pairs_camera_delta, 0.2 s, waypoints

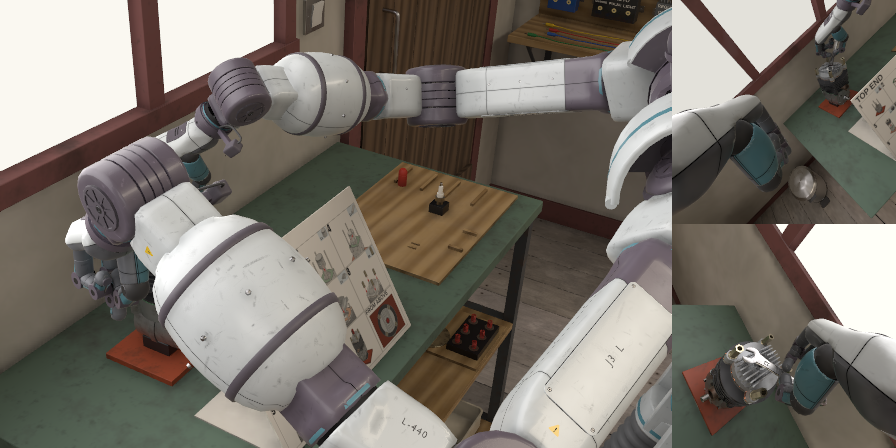R -280 -36 1518, -6 74 67, -100 -5 -3, 0, tips 24 45 134, 27 69 136, 9 55 86. L -265 103 1055, -3 86 51, 67 40 -63, 0, tips 29 -55 100, 26 -61 154, 8 -55 93. Base. Camera 1038, 3 -86 -51

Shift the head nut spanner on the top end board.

R: position x=+1 y=+2 z=-3 rotation rx=+0.0 ry=+1.2 rz=+0.7 thumb thumb_x=+1 thumb_y=+6 thumb_z=-3 index index_x=+1 index_y=-4 index_z=-2 middle middle_x=+0 middle_y=+0 middle_z=+0 | L: position x=+1 y=+0 z=+0 rotation rx=+0.2 ry=+0.0 rz=+0.0 thumb thumb_x=+1 thumb_y=+0 thumb_z=+0 index index_x=+0 index_y=+1 index_z=+0 middle middle_x=+0 middle_y=+0 middle_z=+1 | base forward=+0 left=+0 turn_left=+0.0
